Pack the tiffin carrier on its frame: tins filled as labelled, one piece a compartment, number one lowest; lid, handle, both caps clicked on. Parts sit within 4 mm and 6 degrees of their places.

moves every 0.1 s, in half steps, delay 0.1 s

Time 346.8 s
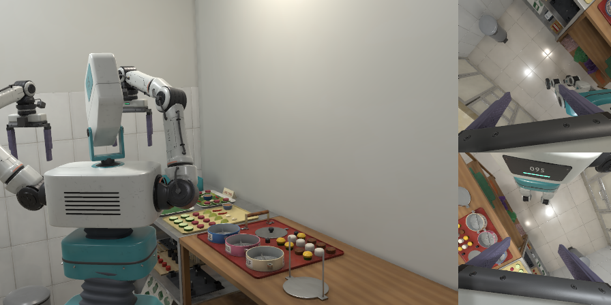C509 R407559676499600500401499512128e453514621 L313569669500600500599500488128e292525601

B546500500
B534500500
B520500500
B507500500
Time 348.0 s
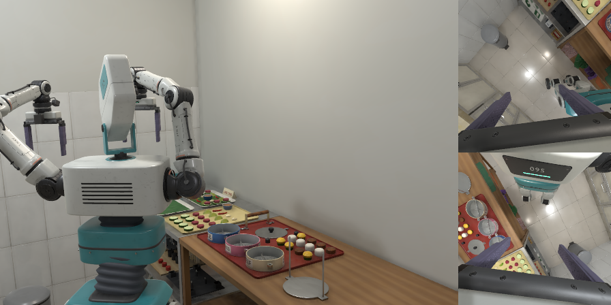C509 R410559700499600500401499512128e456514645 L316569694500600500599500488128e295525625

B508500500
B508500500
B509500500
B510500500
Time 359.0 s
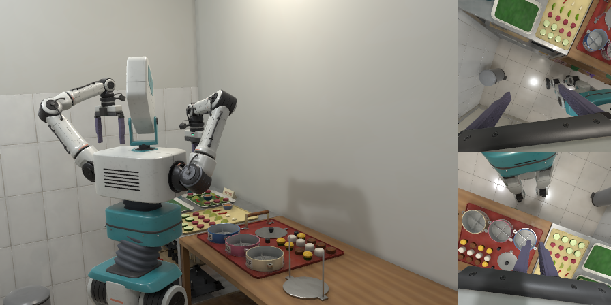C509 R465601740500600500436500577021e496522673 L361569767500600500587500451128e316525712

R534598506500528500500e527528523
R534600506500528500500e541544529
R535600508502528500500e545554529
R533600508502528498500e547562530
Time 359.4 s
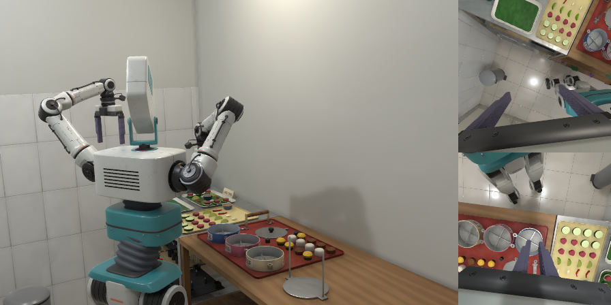C509 R472623742500600499455500589021e503530678 L361569767500600500587500451128e316525712

R533598508500530498500e545568529
R532598506500528500500e541570527
R532594506500526500500e540574521
R525580507502520500500e535566514
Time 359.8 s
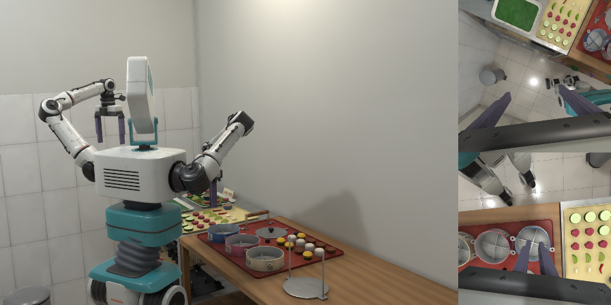C509 R479645743500600499475501597021e513544685 L361569767500600500587500451128e316525712

R521564507502512500500e521548510
R514544504500506498500e511530507
R508528501e507522505
R504512500
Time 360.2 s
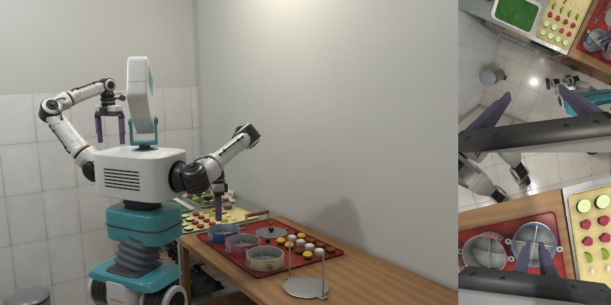C509 R484660744500600499486501599021e518557688 L361569767500600500587500451128e316525712

hold
hold
hold
hold
R502522502
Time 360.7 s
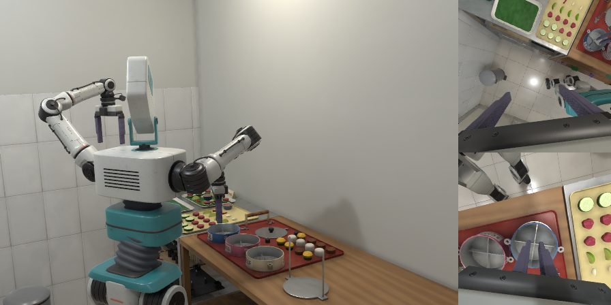C509 R485661744500600500486500599021e518557688 L361569767500600500587500451128e316525712

R504546502e507536509
R502564500e513556510
R502570500e507550511
R500558502e499538512
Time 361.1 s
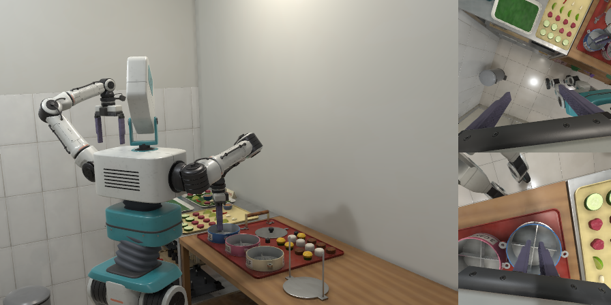C509 R485672745500600499486501599021e519565690 L361569767500600500587500451128e316525712

R500540502502500500500e504530504
R500520500e506518499
R500506500
hold
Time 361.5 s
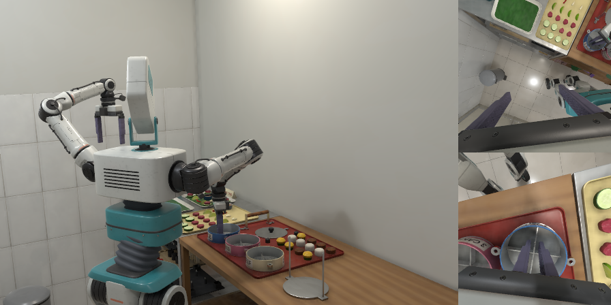C509 R485680745500600500486500599021e520572692 L361569767500600500587500451128e316525712

hold
R500500500500500500480
hold
hold
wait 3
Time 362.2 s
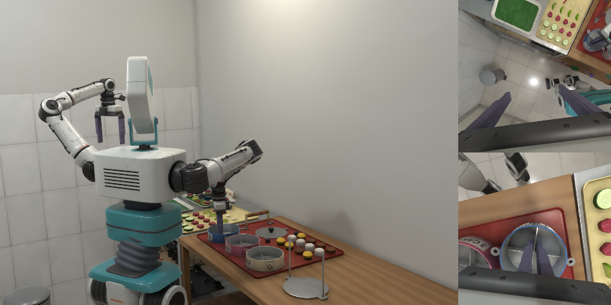C509 R485680745500600500486500599003e520572692 L361569767500600500587500451128e316525712

R500488500
R500466500
R500436496500506500500
R499412490500516500500
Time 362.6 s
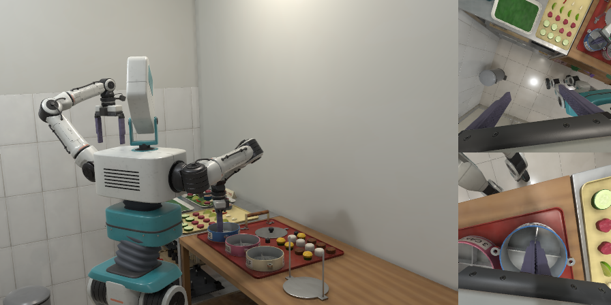C509 R485676745500600500486500599003e520570691 L361569767500600500587500451128e316525712

R498404484500526500500
R499410476498532500500
R499420470498536500500e504444466
R500428466500538500500e504446462
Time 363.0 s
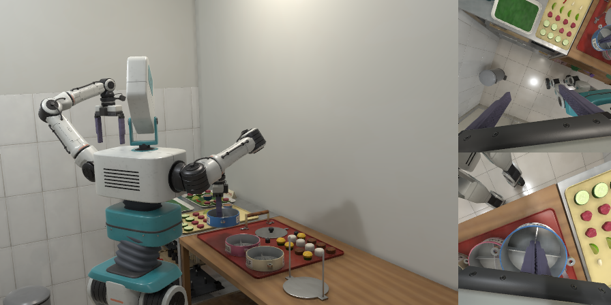C509 R485655741500600500508500600003e523555682 L361569767500600500587500451128e316525712

R501432458500538500500e507452455
R502436452500538500500e510456451
R506440448498538500500e510460447
R510444445498536500500e513464441
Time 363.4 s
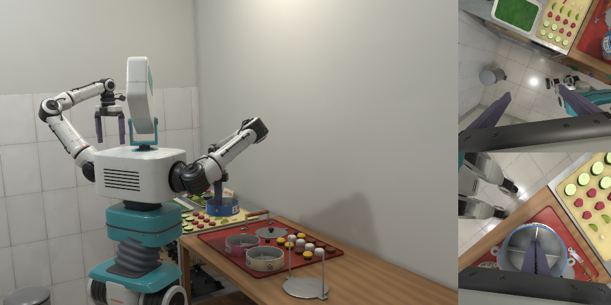C509 R485640731500600501536499593003e525545671 L361569767500600500587500451128e316525712

R515450439498536500500e514468435
R518456436498538500500
R522460434498538500500
R528464433500538500500
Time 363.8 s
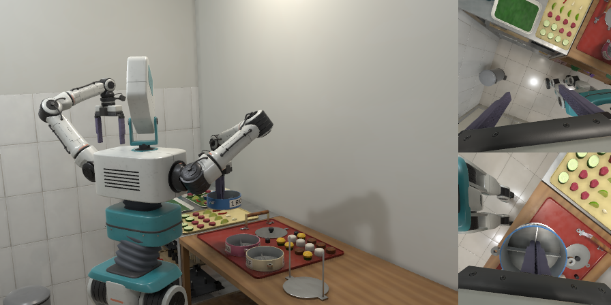C509 R489629717500600500561500579003e529539655 L361569767500600500587500451128e316525712

R532470433500538500500
R536474434498536500500e527522421
R540478434498536500500e533540423
R544482435498538500500e533554423
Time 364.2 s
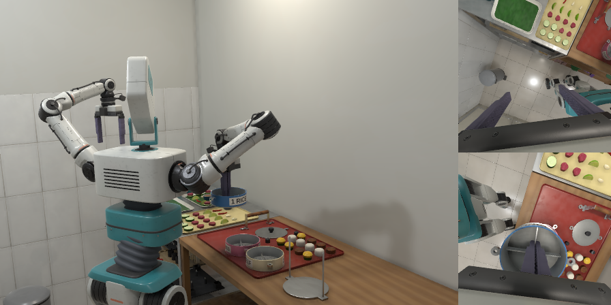C509 R495624704499600501579500561003e533541641 L361569767500600500587500451128e316525712

R546486437498538498500e531564425
R550490437498536498500
R550492437498536500500
R550494437498538500500
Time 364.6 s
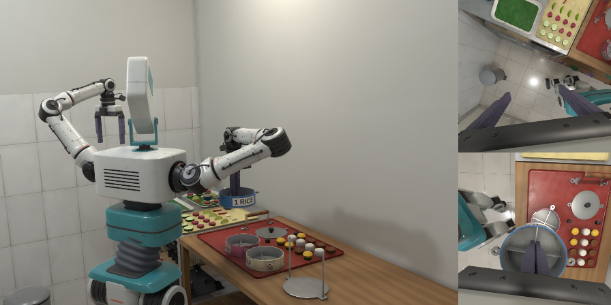C509 R505620690500600501593500536003e540554623 L361569767500600500587500451128e316525712

R552498438498538498500
R552500438498538498500
R552502438498538500500
R554502438498536500500
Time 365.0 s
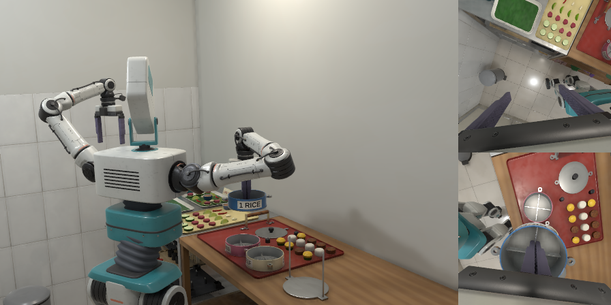C509 R516620676499600501600501508003e540570607 L361569767500600500587500451128e316525712

R547504445498532498500
R535504460498526498500
R528502469498520500500e489524477
R526502471498518500500e485508472
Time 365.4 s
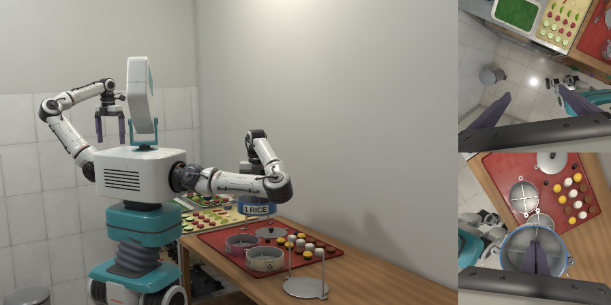C509 R526621664499600501598501482003e536587596 L361569767500600500587500451128e316525712

R528506463498520500500e478502461
R538508452498528500500e466506450 Le500504500
R545510439498536498500e458508443
R546510435500538498500e452510442
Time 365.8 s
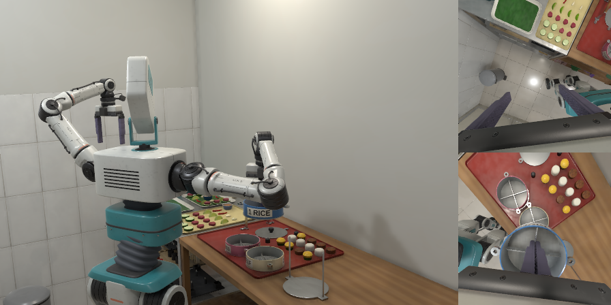C509 R533623655499600500593501463003e529588586 L361569767500600500587500451128e316525712

R546512435500538500500e453504450
R544516435498538500500e453494454
R542518434498536500500e449486452
R542518436500536498500e447472456
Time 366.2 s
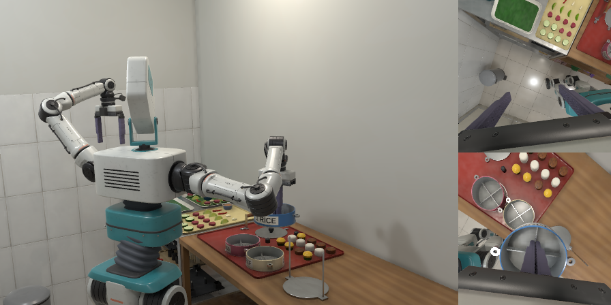C509 R542625642499600500581501441003e521589577 L361569767500600500587500451128e316525712

R542520434500538498500e448468460
R542524430500536500500e446454466
R540526430500532500500e453448474
R538522436498522498500e466462484
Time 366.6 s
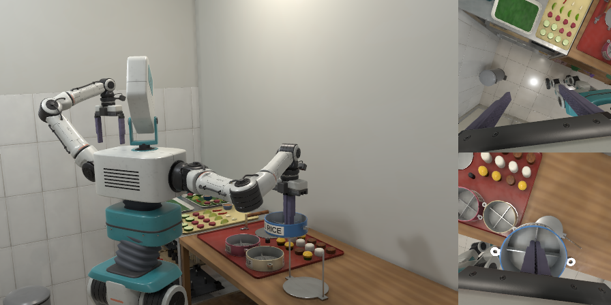C509 R552630627499600500561501421003e509581568 L361569767500600500587500451128e316526712

R530522447498512498500
R518520464500506500500
R510514481
R505506493
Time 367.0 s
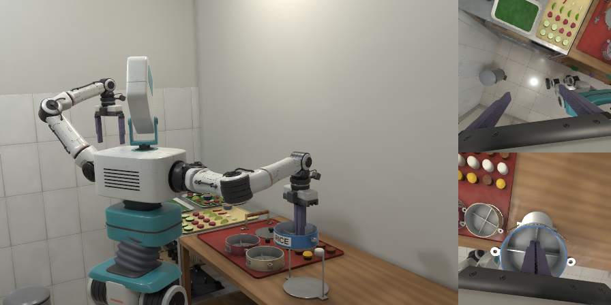C509 R558635615500600500551500414003e503576565 L361569767500600500587500451128e316525712

hold
hold
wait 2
R498498502
R500498504
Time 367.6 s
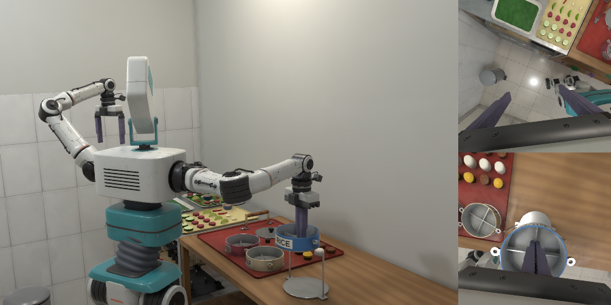C509 R559636614500600500551500414003e503576565 L361569767500600500587500451128e316525712

hold
hold
hold
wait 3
R515506508
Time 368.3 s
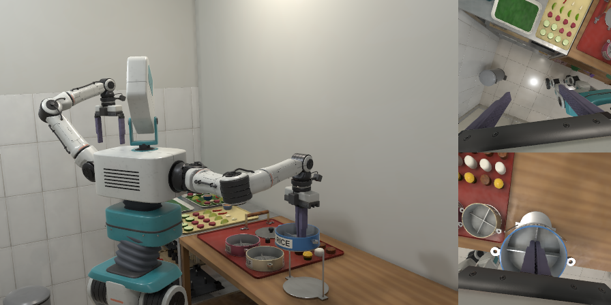C509 R559636615500600500551500414003e503576565 L361569767500600500587500451128e316525712

R530514518
R534526520
R532534518498502498500
R519534510
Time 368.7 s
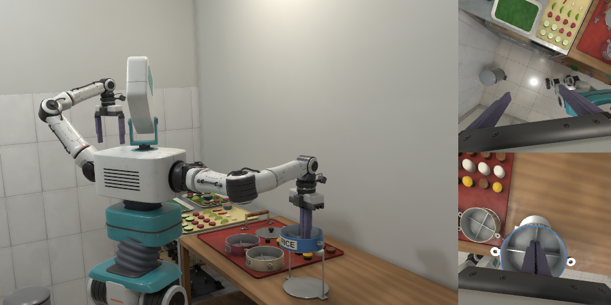C509 R564640618499600500551500414003e508576568 L361569767500600500587500451128e316525712

R507528505
R502524500
R500524500e498508498
R500538500e502510500
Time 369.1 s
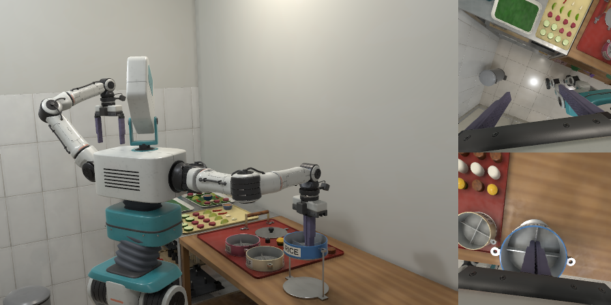C509 R567647619500600499551499414003e511577569 L361569767500600500587500451128e316525712

R500554500e502506500
R498566500e507504505
R500570500e511504507
R500570500e509506505
